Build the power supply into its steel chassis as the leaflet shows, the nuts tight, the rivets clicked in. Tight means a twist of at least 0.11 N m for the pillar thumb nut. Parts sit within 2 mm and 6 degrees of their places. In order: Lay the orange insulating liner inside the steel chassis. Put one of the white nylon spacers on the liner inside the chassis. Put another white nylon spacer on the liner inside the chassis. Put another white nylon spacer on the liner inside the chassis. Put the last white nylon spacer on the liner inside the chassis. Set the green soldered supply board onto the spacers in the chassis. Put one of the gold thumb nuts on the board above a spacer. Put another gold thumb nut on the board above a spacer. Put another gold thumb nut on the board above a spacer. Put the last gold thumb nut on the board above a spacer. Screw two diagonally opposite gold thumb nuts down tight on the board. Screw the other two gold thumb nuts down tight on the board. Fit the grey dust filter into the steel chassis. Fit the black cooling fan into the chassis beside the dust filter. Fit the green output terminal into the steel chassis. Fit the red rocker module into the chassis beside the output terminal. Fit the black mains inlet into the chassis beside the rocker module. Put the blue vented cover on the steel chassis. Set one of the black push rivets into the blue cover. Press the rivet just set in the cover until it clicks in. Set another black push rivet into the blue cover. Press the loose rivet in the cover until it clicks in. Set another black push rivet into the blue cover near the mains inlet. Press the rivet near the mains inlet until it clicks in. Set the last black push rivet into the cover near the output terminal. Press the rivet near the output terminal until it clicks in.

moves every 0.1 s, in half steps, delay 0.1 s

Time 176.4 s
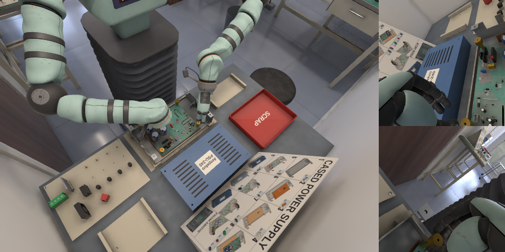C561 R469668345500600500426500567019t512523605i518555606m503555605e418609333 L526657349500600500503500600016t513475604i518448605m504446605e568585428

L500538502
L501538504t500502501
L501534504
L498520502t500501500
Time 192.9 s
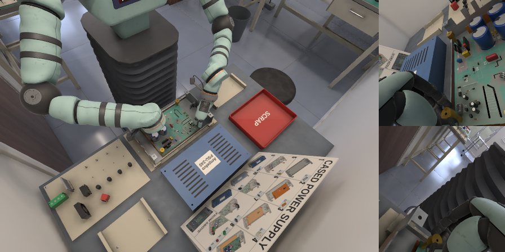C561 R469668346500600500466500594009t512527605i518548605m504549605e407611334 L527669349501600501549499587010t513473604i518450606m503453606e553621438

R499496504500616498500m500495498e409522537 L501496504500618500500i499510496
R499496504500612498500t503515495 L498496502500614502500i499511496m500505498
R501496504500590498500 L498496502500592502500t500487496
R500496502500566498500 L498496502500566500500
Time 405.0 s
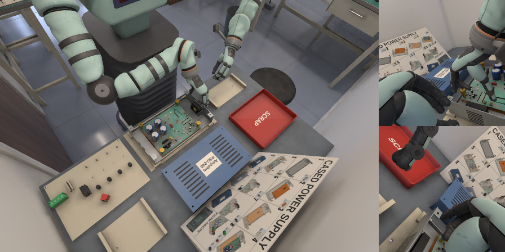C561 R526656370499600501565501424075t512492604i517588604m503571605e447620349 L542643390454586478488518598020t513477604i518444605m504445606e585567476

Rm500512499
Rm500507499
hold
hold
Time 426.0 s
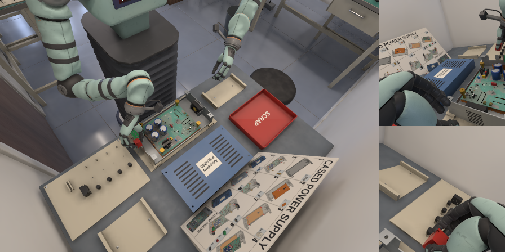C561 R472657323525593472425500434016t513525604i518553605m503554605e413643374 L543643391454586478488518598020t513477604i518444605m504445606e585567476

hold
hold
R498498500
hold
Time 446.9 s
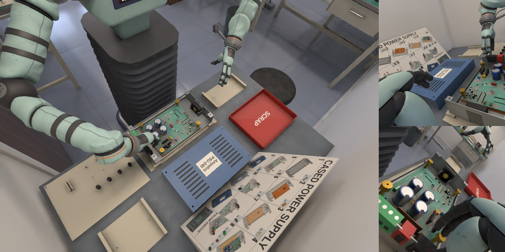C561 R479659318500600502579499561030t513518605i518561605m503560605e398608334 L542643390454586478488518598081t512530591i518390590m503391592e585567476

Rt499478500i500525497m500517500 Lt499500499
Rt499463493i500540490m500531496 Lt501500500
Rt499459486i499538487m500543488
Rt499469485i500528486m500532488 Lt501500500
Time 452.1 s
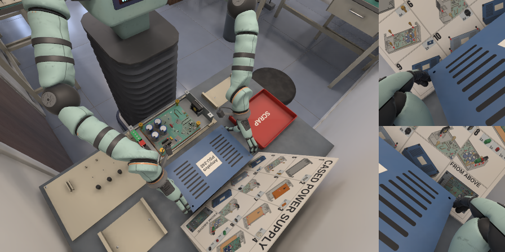C561 R504671282514598511560500420081t511469589i516610590m503610591e422614335 L566671330487598488434500575081t510531589i517390589m503389591e555582413

R504440507i505500500 L495440503
R504432507 L493434504i504500500
R499432515i505500500 L488432511i505500500e513444504
R489438525i506500500 L478440521t507500500e512440508
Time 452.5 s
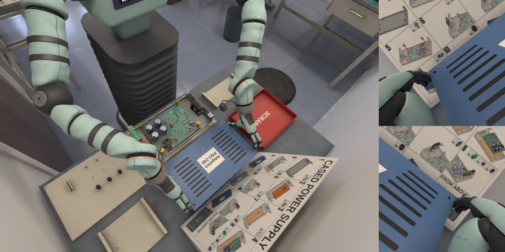C561 R504659282514598510560500420081t511469589i517610590m503610591e418610332 L566659331487598488434501575081t511531589i517390590m503389591e559570414

R470460545500500498500 L461462540
R455482562 L445484560t507500500
R449492571t506500499 L436492568500500498500t508500499
R447494572498498500500 L436494568i505500500
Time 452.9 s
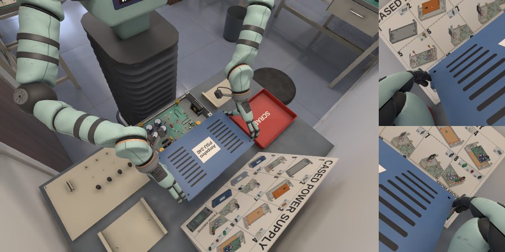C561 R498653289515598510560499420081t511469589i517610590m503610591e408610333 L559654339487598488434501575081t512531589i518390590m503389591e563564418

R447496572t507500499 L436496568500500500500e513490516
R449496571500498498500t508500499 L436496568e508490511
R449496571t509500499i506500500 L438496568500500500500t507501500e508494511
R447496572500498500500 L436496568e506506507
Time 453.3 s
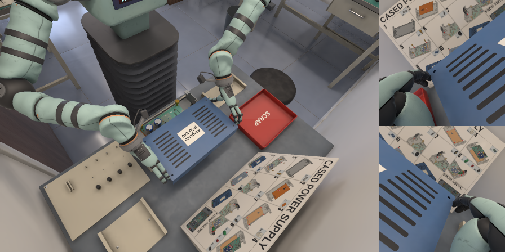C561 R484653306516598508560497420081t511469589i518610590m503610591e389611340 L545653356489598487434503575081t513531589i518390589m503389591e568561424

R448496574500498500500t509499499 L436496568500498500500e511526512
R451496571 L440496565e516542519
R461500559500498500500i505500501 L450502555500500500500t508501499e514548518
R472504544 L461504540t509501499e509546514
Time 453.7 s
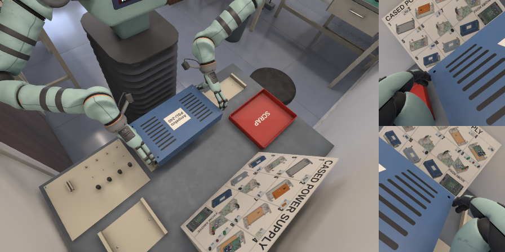C561 R473653318516598508561497421081t512469589i518610589m503610591e378609344 L534653368489598486433503574081t512531589i517390589m503389591e571566427

R487502527500500500500 L477502519
R498498513t509499499 L489498504
hold
Li506500501
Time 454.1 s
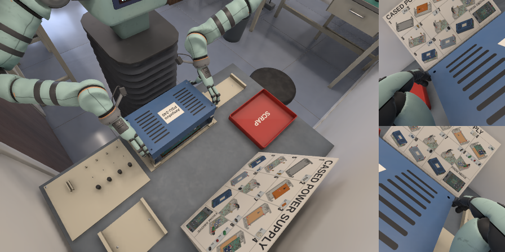C561 R469655323516598508562496421081t512469589i518610590m503610591e374609348 L530655374490598486433503574081t512531589i517390589m503389591e572573430

Rt509499500
R504496509i504500500 L494496501498500500500t509500500
R504504509 L496504501t509500499
R504510509 L496512499e501524504
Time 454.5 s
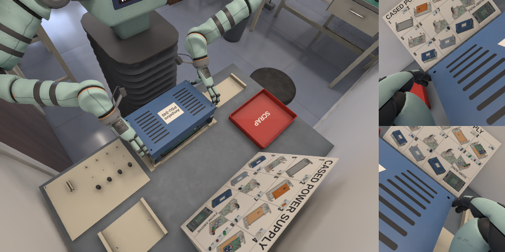C561 R469655323516598508562496421081t512469589i518610590m503610591e374608348 L529655374489598486433504574081t512531589i517390590m503389591e572573430

R507506505 L497508496t509500499i506500500e502530508
R509500502t510499499i505500499 L499502494e501520506
R509504502 L499504494
R507508505502502502500 L497508496502500502500
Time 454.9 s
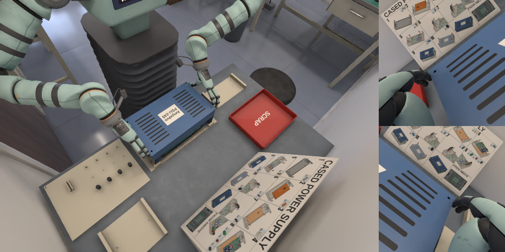C561 R469657323516598508562497421081t512468589i517610590m503610591e374610348 L530658373489598486433504574081t513531589i518390590m503389591e573578432

R506508507503502504500 L496510499503500504500i505501500
R504506507503500504500t509500500 L494506499503500504500
Lt509501499i505501500
Rt509500499i506501500
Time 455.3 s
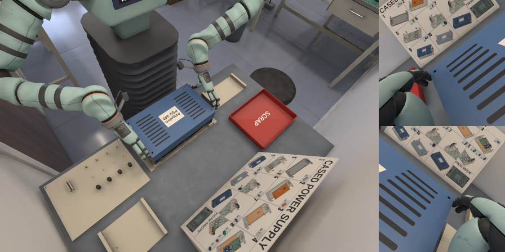C561 R469660323514599510562500421081t513469589i517610589m503610591e375611348 L530660373487598488433501575081t513531589i518390589m503389591e573579432

hold
Rt510500499
R506498509 L496498499
R508510509 L496512501
R508522509498500502500 L496526503498500502500
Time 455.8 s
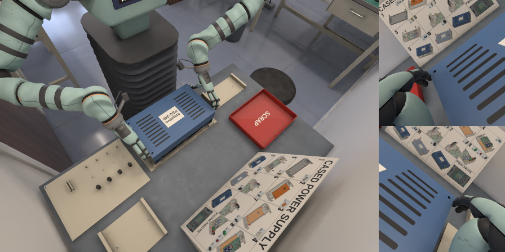C561 R470660323514599510562500421081t513469589i518610589m503610591e375611348 L530661373487598488433500574081t513531588i518390589m503389591e573579432

R508524509 L496528501i505501501
R506520509 L494524501
R506514507 L494514499
R504508507 L494506499
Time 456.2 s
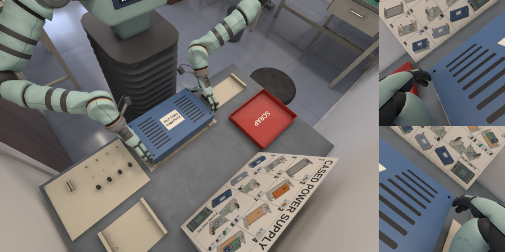C561 R470667323513599510562500421081t513469589i518610589m503610591e377614350 L531668373486598487433500575081t513531589i518390589m503389591e572585433

R503500505i505500501 L491500498
R501498504 L491498496t509501500
R503500505t509499500 L491498498t510501500
R503504505 L491500498
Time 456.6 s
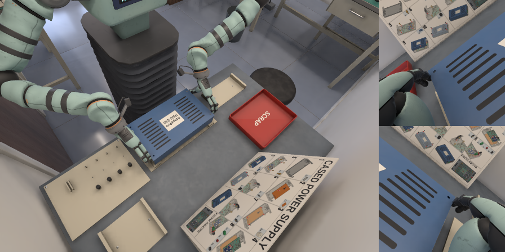C561 R470668323513599510562500421081t514469589i518610590m503610591e377614350 L531669373486598487433500575081t512531589i517390589m503389591e572586433

R505504505502500498500t508499500 L492500500502500498500
R506502507 L494498499t510501500i506501501
Rt506500499i504500499 Lt509501500
Rt507500499
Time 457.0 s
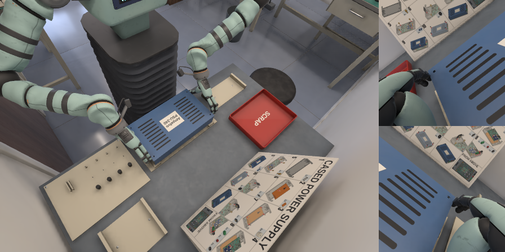C561 R470669323514599510562500422081t513468589i518611590m503610591e377615351 L531669373487598488433500575081t512532589i518390589m503389591e572586432

Lt509500499
Lt511500499
R503496505
R498496500 L499498504t508500499e497496495
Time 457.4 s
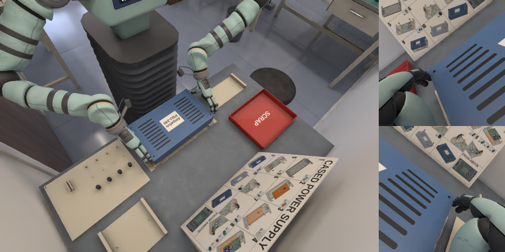C561 R470669323514599510562500422081t513469588i518610589m503610591e377615351 L531669373487598488433500575081t513531589i518390590m503389591e572586432

R493492495t507500500 L504494509t509500499
R491476494t505500500 L506476511
R491458496i500500501 L506458509t505500499i502501501
R491456496t498500500i497500500 L506456507t502500499i499500500
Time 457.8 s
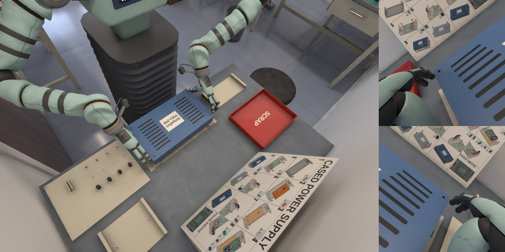C561 R468666321514598510562500422081t519468588i522610589m503610591e375613350 L532666375487598488433500575081t520531588i523391590m503389591e573584433

R496464499t495500500i496500500 L506466507t494500501i496499500
R498478500t494500501 L503478505t492500500i495499499
Rt496500500 L500492502
hold
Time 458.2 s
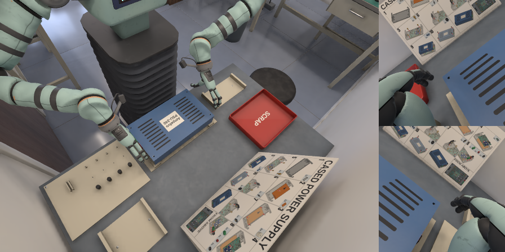C561 R467660321514599510562500421081t514469589i518610590m503610591e374609348 L533660375487598488433500575081t515531589i519390590m503389591e575579435

Rt499500500
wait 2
Rt500501500i500499501
Rt500504504i500494505m500498502
Rt501511509i500488510m500491507
Rt502516512i500480513m500484511
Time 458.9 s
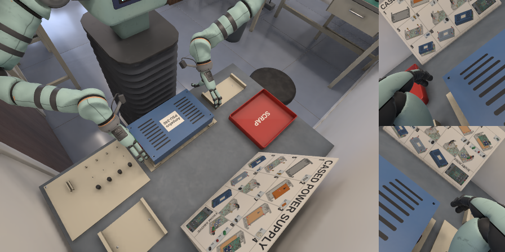C561 R467660321514599510562500421081t513469590i518609591m503610592e374609348 L533661375487598488433500574081t513531588i518390590m503389591e575579435

Rt502516511i500487509m500483512
Rt501512507i500489506m500487508
Rt499507503
Rt498503501
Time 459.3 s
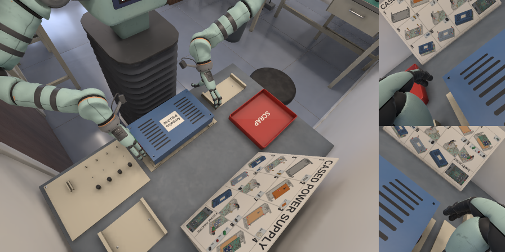C561 R467660321514599510562500421081t515486602i518593603m503593604e374609348 L533661375487598488433500574081t513531588i518390590m503389591e575579435

hold
R496498489494484501500t499506501i500495501m500494500 L500480502e502482498
R487498466485454505500t499511501i500489501m500489500 L500450502e504458497
R480498451479434506500t500513501i500488501m500488500 L501430506e510446508
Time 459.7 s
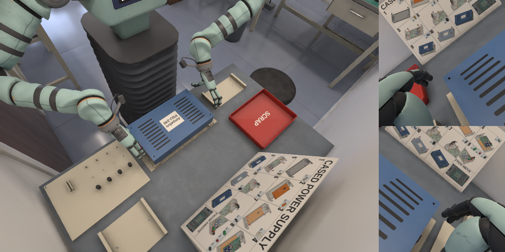C561 R467660320513599509566499425081t513490604i518588605m503589605e373607347 L533659375487598488433500574081t513531588i518390590m503389591e575578435

R477500447478430504500t500513500i500488500m500488500 L504426511e511444516
R481510459482446504500t500512500i500489500m500488500 L511440522493512506500e524456548
R489526478490474502500t500512500i500489500m500488500 L519462531482536514500e540478598
R497526496496494501500t500513500i500489500m500488500 L525480542473552518500e543494632
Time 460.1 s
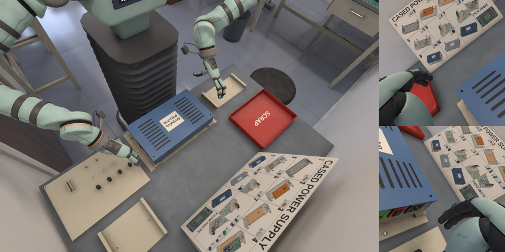C561 R462663308507600499593493465051t513507604i518571606m503572605e374593339 L534644378483597485439501579081t513531588i518390590m503389591e581566447

R501510504t500512500i500488500m500488500 L528490549469558520500e530504639
Rt500502500i500497500m500499500 L529496551471558520500e516510627
Rt501515496i500489497m500494498 L526500546475552517500e505518605
Rt500502500i500496500m500496500 L519502535482536512500e500518569
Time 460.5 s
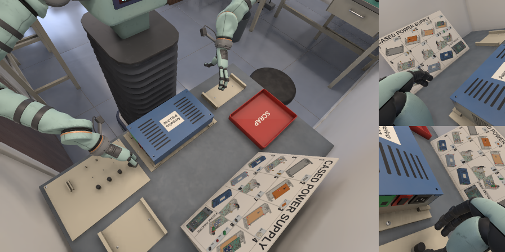C561 R462666308506600498594493466031t513518605i518561606m503562605e374595340 L539642387461589477475514596081t513531588i518390590m503389591e585568474

R500498500t500503500i500497500 L510502518493516506500e498512531
Rt500501500i500499500m500499500
Rt502519494i499488496m500494498
Rt500503500i500498500m500498500
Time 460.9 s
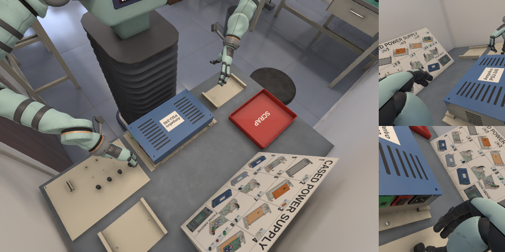C561 R462666308506600498594493466022t513523604i518556605m503558605e374595340 L541642390455586477486518597081t513531588i518390590m503389591e585569478

Rt501509497i500493498m500495499
R498500502t499489503i500507502m500502501
R498516502498500500500
R499532504496498501500i500507502
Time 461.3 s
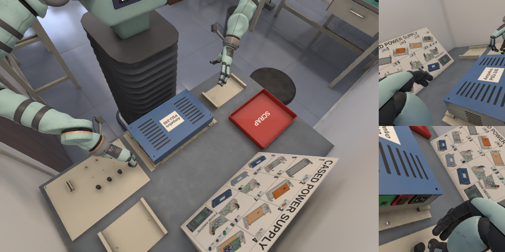C561 R462666308506600498594493466008t514531602i518550603m503554604e374595340 L541642390455586477486518597081t513531588i518390590m503389591e585569478

R498536502
R498530502
R500514502
R500502502
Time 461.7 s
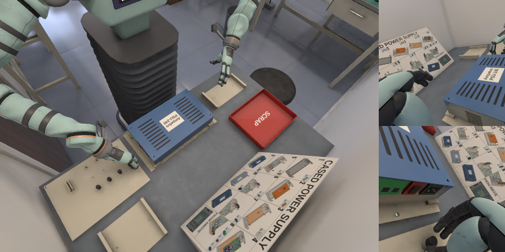C561 R462674308506600497594493467021t513522604i518556605m503556605e376600341 L541642390455586477486518597081t513531588i518390590m503389591e585569478

hold
hold
R498496500t500505500i500495500m500496500
hold
Ri500495500m500495500
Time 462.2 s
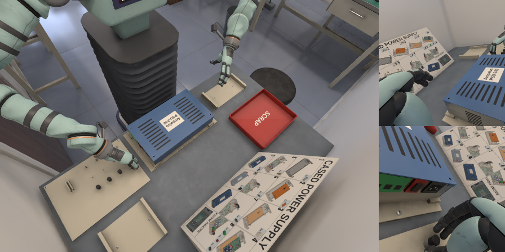C561 R462675308506600496594493466016t513525604i518553605m503554605e376600341 L541642390455586477486518597081t513531588i518390590m503389591e585569478

Rt500504500i500494500m500495500
Rt500504500i500495500m500495500
Rt500504500m500495500
Rt500499500i500500499m500495500
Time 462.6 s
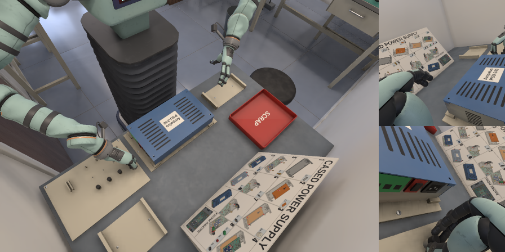C561 R462674308506600496594493466009t513527605i518550606m503549605e376600341 L541642390455586477486518597081t513531588i518390590m503389591e585569478

R498492502m500495500
R498470500t500505499i500495499m500500499
R500444502t501512497i500492498m500500499
R505432505
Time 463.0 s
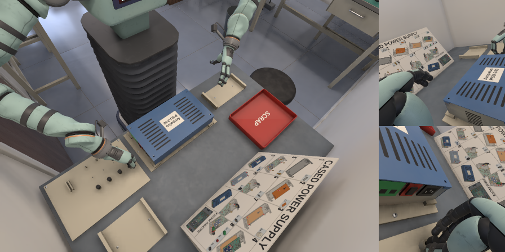C561 R462668307506600496594493466008t513528605i518549606m503547605e375596340 L541642390455586478486518597081t513531588i518390590m503389591e585569478

R510434510t501511497m500498499
R533446524502496500500t502511496i499492497m501497498
R559460539502492500500t502512496i499491497m501496498
R573478550500490500500
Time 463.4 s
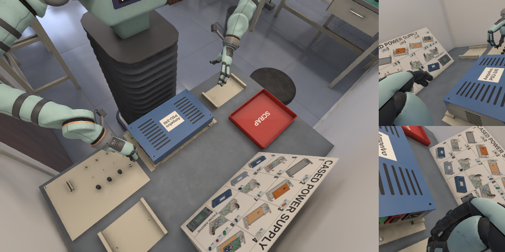C561 R469657312506600497595493469006t512529604i518548606m504547605e377593338 L541642390455586477486518597081t513531588i518390590m503389591e585569478

R581492555500488498500
R583496557500488498500
R583496557500490500500
R583498557500490500500
